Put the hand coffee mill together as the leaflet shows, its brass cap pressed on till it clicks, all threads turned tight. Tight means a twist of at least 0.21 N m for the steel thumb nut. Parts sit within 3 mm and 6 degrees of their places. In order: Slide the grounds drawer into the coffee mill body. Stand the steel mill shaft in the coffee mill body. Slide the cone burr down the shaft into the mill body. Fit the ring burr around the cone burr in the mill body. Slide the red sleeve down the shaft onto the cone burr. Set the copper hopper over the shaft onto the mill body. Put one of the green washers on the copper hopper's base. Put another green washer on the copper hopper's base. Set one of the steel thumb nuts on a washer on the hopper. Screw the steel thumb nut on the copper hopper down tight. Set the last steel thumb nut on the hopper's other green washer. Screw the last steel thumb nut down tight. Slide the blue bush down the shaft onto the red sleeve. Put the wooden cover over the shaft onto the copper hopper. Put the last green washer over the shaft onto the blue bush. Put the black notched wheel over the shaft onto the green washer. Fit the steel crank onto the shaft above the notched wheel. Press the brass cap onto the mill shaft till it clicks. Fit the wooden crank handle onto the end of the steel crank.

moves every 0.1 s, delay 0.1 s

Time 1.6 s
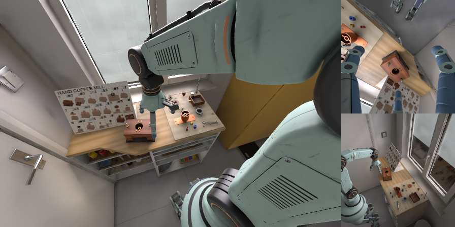C550 R480596329499600501412500452142t500418647i571541647m429541647e537506269

hold
R500496500
R499488501e500490500
R499481501e499480500
R499478502501500500500e499474500
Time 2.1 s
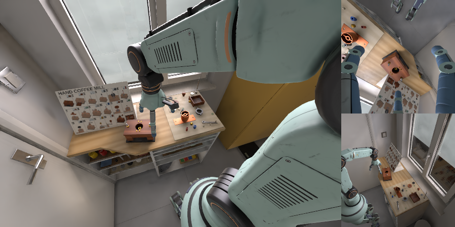C549 R479594330499600501412500452142t500418647i571541647m429541647e536506269

R499485502500500500500e498476501
R500491499e498484501
R501500497499500500500
R502502497
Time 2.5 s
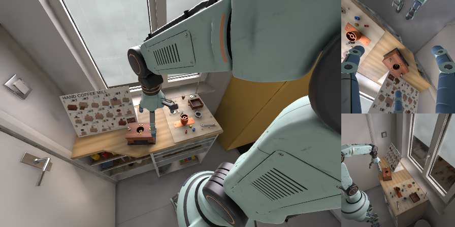C550 R479597330499600501412500452142t500418647i571541647m429541647e536505269

hold
hold
hold
B500499500
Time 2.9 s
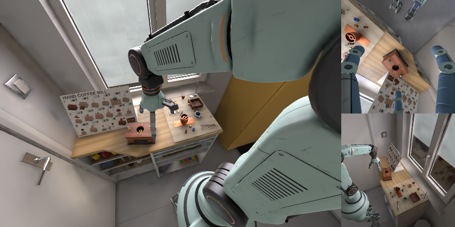C550 R479596330499600501412499452142t500418647i571541647m429541647e536505269

B501495501
B501490502
B501484502
B501479503
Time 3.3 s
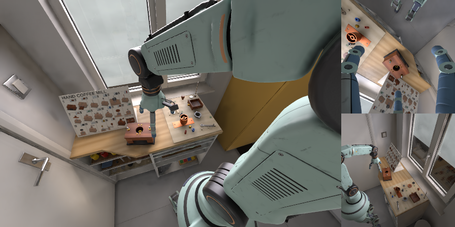C550 R479596330499600501412500452142t500418647i571541647m429541647e536505270

B502474504
B502470504
B502467505
B502466505
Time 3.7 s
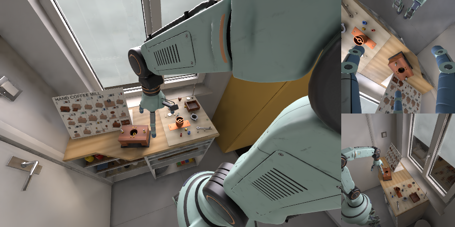C550 R479596330499600501412500452142t500418647i571541647m429541647e536505269

B503465505
B503465505
B503466505
B502467505
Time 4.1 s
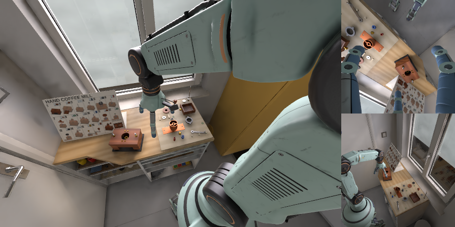C550 R479596330499600501412500452142t500418647i571541647m429541647e536505269

B502469505
B502474504
B501478503
B501482503
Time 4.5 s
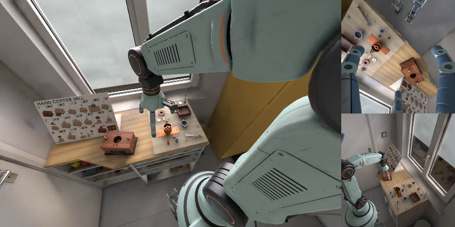C550 R479596330499600501412499452142t500418647i571541647m429541647e536505269

B501488502
B501493501
hold
hold
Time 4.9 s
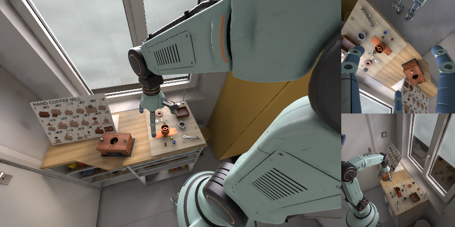C550 R479596330499600501412499452142t500418647i571541647m429541647e536505269

hold
hold
hold
hold
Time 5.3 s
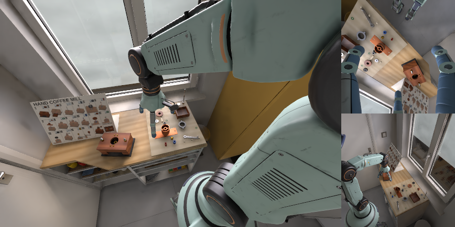C550 R479596330499600501412500452142t500418647i571541647m429541647e536505269

hold
R502505505500508500500t500511500i491495500m509495500
R505511512500516499500t500512500i490494500m510494500
R507516519500524499500t500510499i491495499m509495499
R508520524501531499500t500501501i496498501m504498501
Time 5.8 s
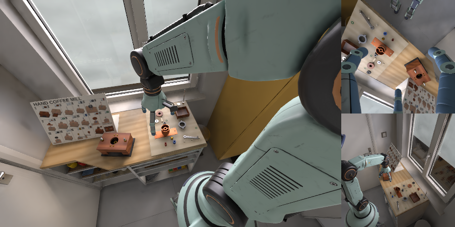C550 R481599333500600501406500467126t500429647i562535647m438535647e533506273

R509523525501534499500t500514502i480488502m520488502
R509523525501534498500t500499500i499499500m501499500
R509522525501534498500t500499498
R509522526502534499500t500495498i509505498m491505498
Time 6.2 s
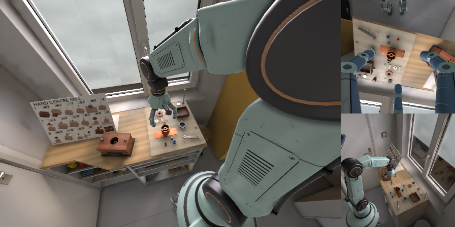C550 R485609344502600500402502518109t500434648i552530648m448530648e527508282

R509523526502534499500
R509523526502534499500
R510523526503534498500
R510523526503535498500
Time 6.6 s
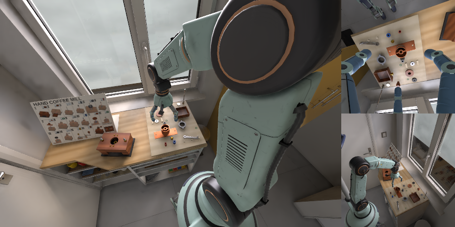C550 R489620356504600501424503565120t500432646i559533647m441534647e523511293

R509522525503534499500
R509522525503534499500
R509522525503534499500
R509523526503535499500
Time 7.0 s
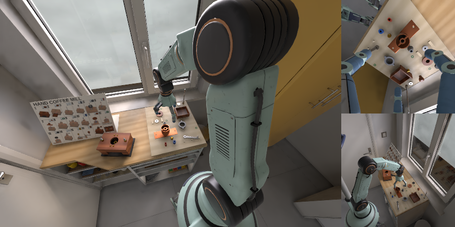C550 R493629367507600501467501594120t500432646i559534647m441534647e519517305

R510523526504534499500
R510523525504534499500
R509522525504534499500
R509523526504534499500
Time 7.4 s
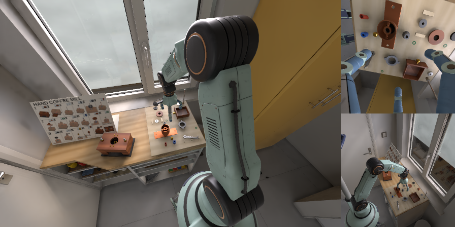C550 R497640379509600502519497598120t500432646i559534647m441534647e518524316

R510523526504534499500
R509523525505534499500
R509523526505535499500
R509522525505534499500
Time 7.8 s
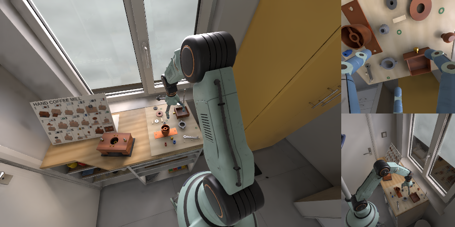C550 R502650390511599502566491575120t500432646i559534647m441534647e517533327

R510522525505533499500
R509521524505531499500
R507517519504525499500
R505513513504518500500
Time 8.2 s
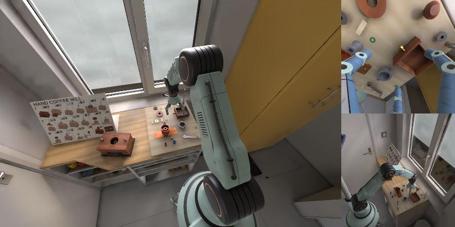C550 R506659401513599502593487534120t500432646i559534647m441534647e517543336

R502506507503509500500
R500501502501503500500
hold
hold
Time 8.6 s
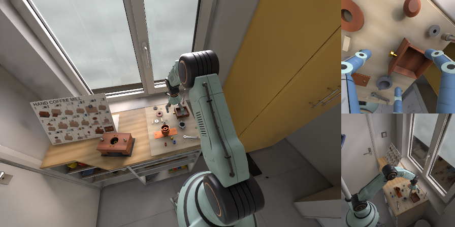C550 R507662404513599503597486522120t500432646i559534647m441534647e517545337

R496508502500499500500
R493515503500498500500
R494520503
R497520502
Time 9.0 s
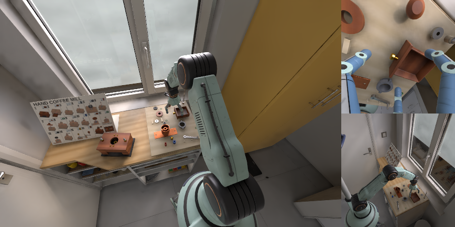C550 R505666404513599503596486524120t500432646i559534647m441534647e515549339

R500517500
R500512500
R500506500
hold
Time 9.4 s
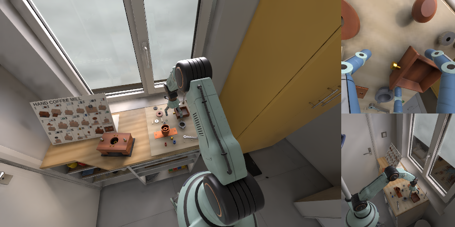C550 R504672405513599503596486524120t500432646i559534647m441534647e515552341

hold
hold
R499500500t500508500i496498500m504498500
hold
Ri496498500m504498500
